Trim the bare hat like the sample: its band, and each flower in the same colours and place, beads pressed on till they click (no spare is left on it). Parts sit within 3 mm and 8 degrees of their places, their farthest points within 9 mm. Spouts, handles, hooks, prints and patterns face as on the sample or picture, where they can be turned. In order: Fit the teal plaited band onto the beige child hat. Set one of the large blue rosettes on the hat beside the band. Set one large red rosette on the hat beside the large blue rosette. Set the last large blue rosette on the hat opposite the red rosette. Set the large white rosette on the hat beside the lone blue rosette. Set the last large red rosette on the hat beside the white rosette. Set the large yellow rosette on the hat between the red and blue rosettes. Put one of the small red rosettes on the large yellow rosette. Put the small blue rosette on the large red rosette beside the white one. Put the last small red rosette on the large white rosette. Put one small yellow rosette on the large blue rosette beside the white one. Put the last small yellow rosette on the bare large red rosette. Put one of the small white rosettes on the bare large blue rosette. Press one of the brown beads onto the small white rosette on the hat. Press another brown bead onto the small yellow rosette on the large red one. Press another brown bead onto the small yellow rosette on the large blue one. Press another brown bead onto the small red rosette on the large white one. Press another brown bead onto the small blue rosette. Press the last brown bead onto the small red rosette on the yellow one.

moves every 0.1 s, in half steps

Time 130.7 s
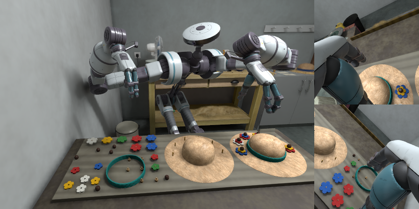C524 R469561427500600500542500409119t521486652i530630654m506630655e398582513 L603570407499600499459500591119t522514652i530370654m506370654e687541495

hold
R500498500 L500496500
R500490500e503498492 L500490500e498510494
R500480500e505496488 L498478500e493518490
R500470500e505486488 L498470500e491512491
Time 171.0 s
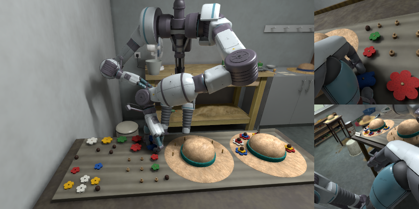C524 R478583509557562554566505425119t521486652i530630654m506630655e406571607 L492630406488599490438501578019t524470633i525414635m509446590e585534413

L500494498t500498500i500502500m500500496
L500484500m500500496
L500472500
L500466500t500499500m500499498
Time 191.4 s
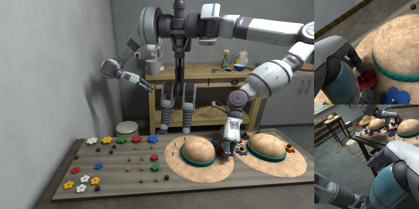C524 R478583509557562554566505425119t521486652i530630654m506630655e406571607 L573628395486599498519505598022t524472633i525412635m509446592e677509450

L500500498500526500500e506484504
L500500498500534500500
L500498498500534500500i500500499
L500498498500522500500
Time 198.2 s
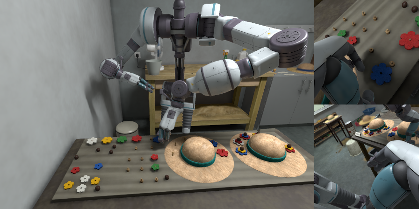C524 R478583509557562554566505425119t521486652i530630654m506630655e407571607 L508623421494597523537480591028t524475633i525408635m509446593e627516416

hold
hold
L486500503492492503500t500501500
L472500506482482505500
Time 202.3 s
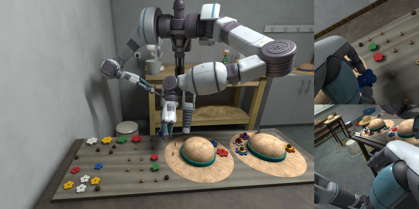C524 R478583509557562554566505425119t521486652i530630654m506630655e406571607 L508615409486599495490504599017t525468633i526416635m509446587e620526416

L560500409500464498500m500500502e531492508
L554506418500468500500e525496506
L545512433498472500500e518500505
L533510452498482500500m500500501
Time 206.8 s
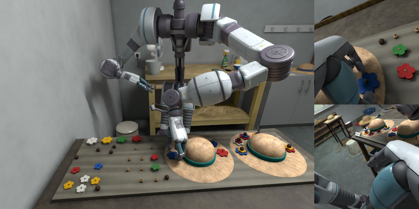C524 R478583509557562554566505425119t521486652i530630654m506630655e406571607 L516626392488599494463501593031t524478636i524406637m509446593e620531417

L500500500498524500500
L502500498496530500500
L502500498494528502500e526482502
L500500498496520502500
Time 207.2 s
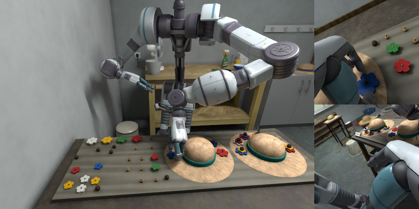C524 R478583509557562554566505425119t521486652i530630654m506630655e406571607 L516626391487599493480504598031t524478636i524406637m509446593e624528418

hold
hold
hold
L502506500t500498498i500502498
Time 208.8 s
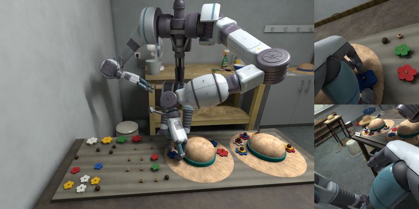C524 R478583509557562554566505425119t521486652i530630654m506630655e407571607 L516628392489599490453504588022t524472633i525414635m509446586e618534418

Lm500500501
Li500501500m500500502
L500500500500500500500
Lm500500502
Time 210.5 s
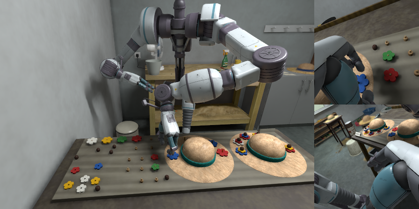C524 R478583509557562554566505425119t521486652i530630654m506630655e406571607 L505621395488599491462503592029t524476633i524408635m509446593e610532415

L388498526500528500500e419504488
L390498526500528500500e419502492
L390498528502528502500e419504494
L390500528502528502500e419502496
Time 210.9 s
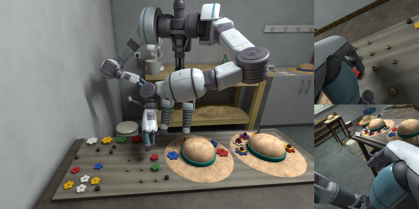C524 R478583509557562554566505425119t521486652i530630654m506630655e406571607 L485620399487599494478503598029t524476633i524408635m509446593e593532413

L388500526500528502500e418502498
L388498526500528502500e418500502
L388500526500528502500e418500506
L388500526500528502500e418500508
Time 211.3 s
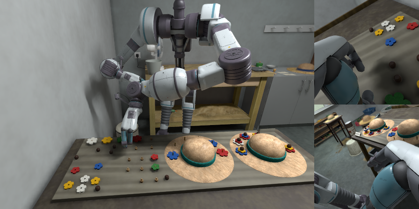C524 R478583509557562554566505425119t521486652i530630654m506630655e406571607 L459620406486599498500502600029t524476633i524408635m509446593e576532413

L390500526502528502500e419500512
L390504528502528502500e419502514
L387502524500528502500e417500518
L392510526500526502500e419504522
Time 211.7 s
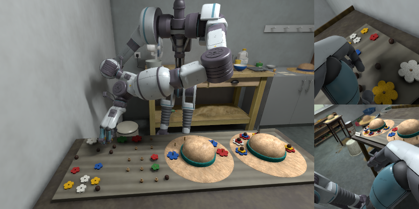C524 R478583509557562554566505425119t521486652i530630654m506630655e406571607 L439620411486599501518502598029t524476633i524408635m509446593e558532416

L407516523500522502500e429508523
L427522517500518502500e445512522
L459520511
L486508503500504502500
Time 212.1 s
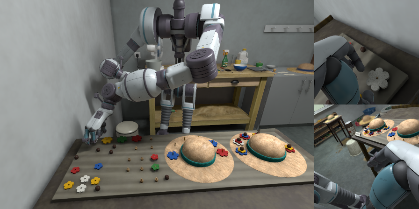C524 R478583509557562554566505425119t521486652i530630654m506630655e406571607 L420624416487599503532501595029t524476633i524408635m509446593e546534420

L502502498
hold
hold
hold
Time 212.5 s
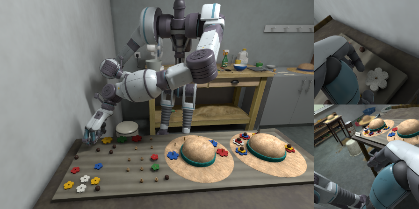C524 R478583509557562554566505425119t521486652i530630654m506630655e406571607 L421624416486599503533501594029t524476633i524408635m509446593e546534420

L492500503500488500500t500497500i500504500
L486500505500476500500t500499500i500502499
L480500507500470500500t501494499i501506498m500500497
L480500505500470500500t500498500i500501500m500499500e464530529
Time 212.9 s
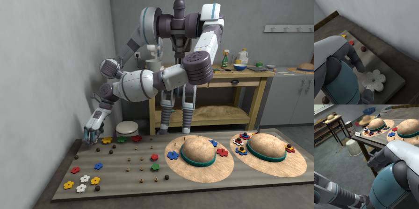C524 R478583509557562554566505425119t521486652i530630654m506630655e406571607 L419625416485599502523501597026t524474633i525410635m509446593e542537423

L480502507500470500500t500497500i500503500m500500499e467544537
L484504507498472500500t500493499i501507499m500500497e473552540
L490506505498482500500t500501500i500501500m500500501e484546531
L496512502t500502501i500497501e495536520
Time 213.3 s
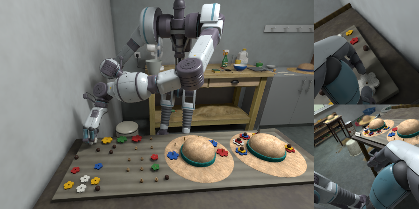C524 R478583509557562554566505425119t521486652i530630654m506630655e406571607 L416625417485599500503501600017t524468632i526416634m509446590e537546430

L500518500e503530514
L500518500e503528516
L500520500e505528516
L500516502e503526514
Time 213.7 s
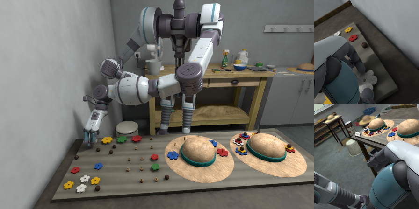C524 R478583509557562554566505425119t521486652i530630654m506630655e406571607 L415628417485599499502501600023t524472633i525412635m509445593e537551433

L500512502e503518510
hold
hold
hold
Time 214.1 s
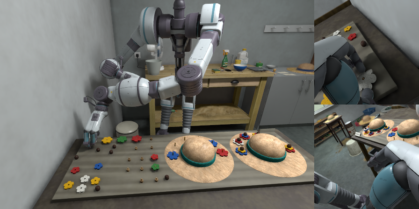C524 R478583509557562554566505425119t521486652i530630654m506630655e406571607 L416630418485599499502501600023t524472633i525411635m509445593e538554434

Lt500497500i500503500
Lt500498500i500502500m500500499
Lt500497499i500503499m500501496
Lt500497499i500502499
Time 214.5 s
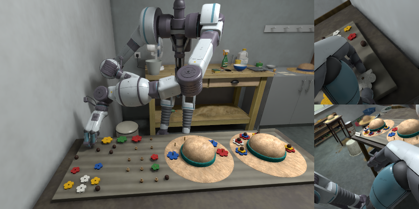C524 R478583509557562554566505425119t521486652i530630654m506630655e406571607 L415630418485599499502501600021t524471633i525413635m509445592e538554434

L500498498m500500496
L500490498t500498500m500500496
L500478500t500498500i500501500m500500496
L500468500m500500496
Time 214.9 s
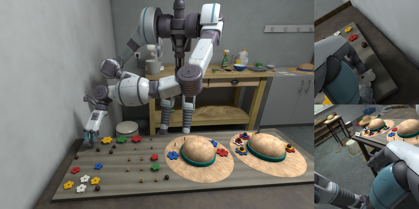C524 R478583509557562554566505425119t521486652i530630654m506630655e406571607 L416629417485599499502501600018t524468632i525415634m509446587e538553434

L500470500
L500484500i500501500m500499500
L500496500
Lm500500501
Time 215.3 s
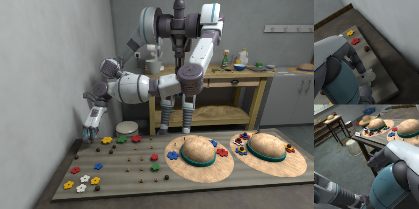C524 R478583509557562554566505425119t521486652i530630654m506630655e406571607 L416624417485599499502501600016t524467632i526416634m509445585e538552433

Lm500500501
L504492500500502500500m500500502
L514476499500504500500t500501501m500500502
L536468493500508500500m500500503e542480469
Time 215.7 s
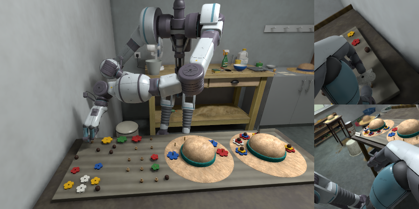C524 R478583509557562554566505425119t521486652i530630654m506630655e406571607 L416623417485599499502501600016t524467632i526416634m509445586e540551431

L565476489500512500500i500500501e573482459
L591490485502514498500m500500502e599488455
L605498484502514498500e613492460
L607498482502514500500m500500501e618490463
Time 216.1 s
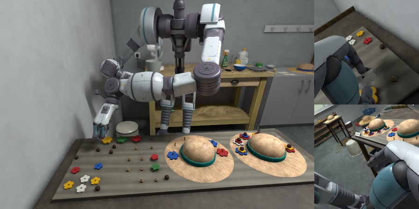C524 R478583509557562554565505425119t521486652i530630654m506630655e407571607 L433619415486599500512502599017t524468633i525416635m509445589e557548423

L607498482502516500500m500500501e620486469
L607502484502516498500e619484475
L607500484500516498500e617480481
L607500484502514500500m500500501e617478485
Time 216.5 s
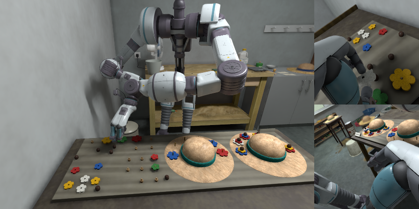C524 R478583509557562554565505425119t521486652i530630654m506630655e407571607 L451618412486599501521502598017t524468633i526416635m509445590e581545418

L607502484502514500500e620476491
L607500482502514500500e618474497
L605498482500516500500e617470504
L605502484502516500500e615470510
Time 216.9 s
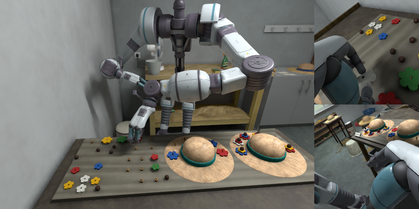C524 R478583509557562554565505425119t521486652i530630654m506630655e407571607 L473618408486599502531502595017t524468633i526416635m509445591e606540417

L605502484502514500500e613468516
L607500482502514500500e612464520
L607500482500514500500e610462524
L605502484502514500500e606462530
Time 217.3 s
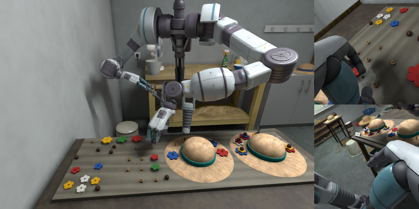C524 R478583509557562554565505425119t521486652i530630654m506630655e407571607 L497618405487599504542502591017t524468633i526416635m509445591e629533421

L601502483502514500500e601462535
L593504483500514500500e589464536
L579512488500512500500e570474531
L556510492e548482523
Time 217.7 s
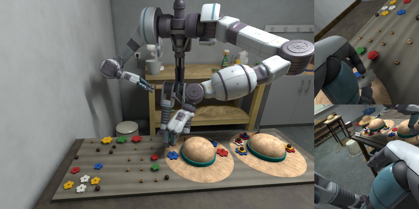C524 R478583509557562554566505425119t521486652i530630654m506630655e407571607 L515619402487599505550503587017t524468633i526416635m509445591e647526428

L526506496502502500500
hold
hold
hold
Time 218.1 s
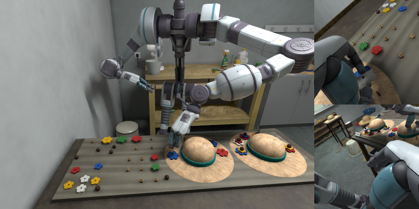C524 R478583509557562554566505425119t521486652i530630654m506630655e406571607 L520620401487599505552502586017t524468633i526416635m509445591e649525430

L503502510500500502500
L504506522498502504500
L504510530498502506500
L502512532498502506500
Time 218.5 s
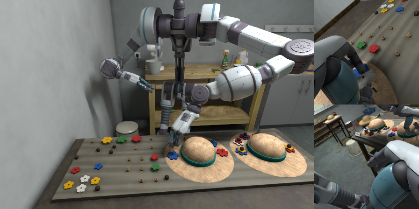C524 R478583509557562554566505425119t521486652i530630654m506630655e406571607 L520621405485599505552504585017t524468633i526416635m509445591e651527431

L502510530498502506500
L504512524498502504500
L503514512498502504500
L500516502
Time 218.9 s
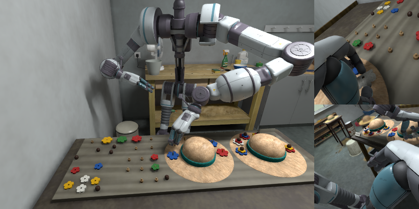C524 R478583509557562554566505425119t521486652i530630654m506630655e406571607 L521624409482598504553507584017t524468633i526416635m509445591e654530434

L498514496
L498510494
L500508494
L500506496
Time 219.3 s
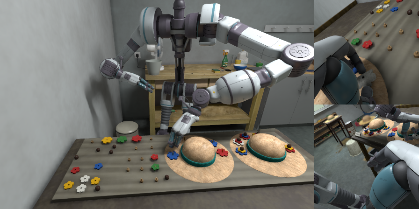C524 R478583509557562554566505425119t521486652i530630654m506630655e406571607 L520626408481598504554507584017t524468633i526416635m509445591e653531434

L500506498
L500506498
L500504498
L500504500
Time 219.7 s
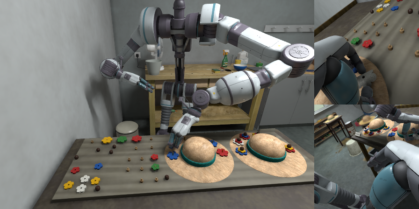C524 R478583509557562554566505425119t521486652i530630654m506630655e406571607 L520627408481598504554507584017t524468633i526416635m509445591e653532434

hold
hold
hold
L500502500
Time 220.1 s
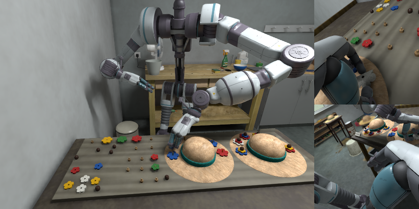C524 R478583509557562554566505425119t521486652i530630654m506630655e406571607 L520627408481598504554507584017t524468633i526416635m509445591e653532434

L500504500
hold
hold
hold
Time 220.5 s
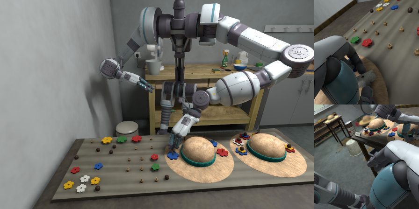C524 R478583509557562554566505425119t521486652i530630654m506630655e406571607 L520628408481598504554507584017t524468633i526416635m509445591e653532434

Lt500501500i500499500
Lt500504501i499495501m500500501
Lt500508502i499492502m500500502
Lt500508502i499492502
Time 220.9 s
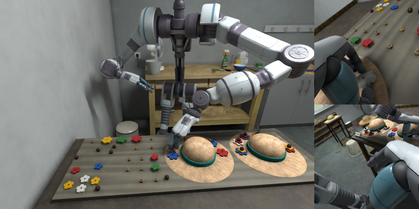C524 R478583509557562554566505425119t521486652i530630654m506630655e406571607 L520628408481598504554507584021t524470634i525413636m509445591e653532434

Li499495501
hold
hold
Lt500501501
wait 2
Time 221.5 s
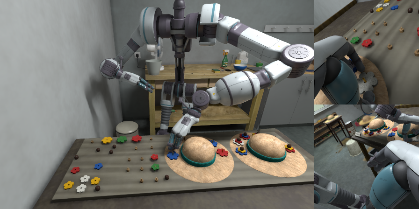C524 R478583509557562554566505425119t521486652i530630654m506630655e406571607 L520628408481598504554507584030t524477636i524407637m509445593e653532434

L500484500t500499500i500501500e502486496
L496468500t500496499i500504499m500500499e501480492
L472460504500504498500t500493498i501507498m500501496e485480481
L447468512500510496500t500491498i501508498e460492469
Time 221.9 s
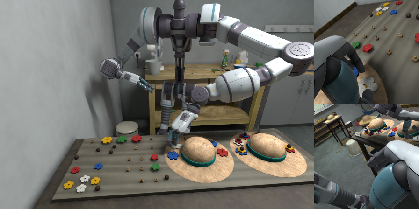C524 R478583509557562554566505425119t521486652i530630654m506630655e406571607 L519623409482598504554506584025t524474635i525410636m509446591e652529433

L417478516500514496500t500502499i500499498m500500502e433500457
L403492521502516496500t500505499i499494499e416508452
L395498522502516496500i499494500e404512453
L395498522502516496500e401510457
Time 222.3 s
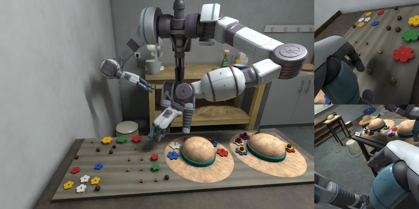C524 R478583509557562554566505425119t521486652i530630654m506630655e406571607 L498620413485599507564504577028t524475633i524408635m509446593e636530424

L397502522500514496500e399512463
L401508521500514496500t500501500e401512469
L417520518500512498500e414516478
L437526513500510498500
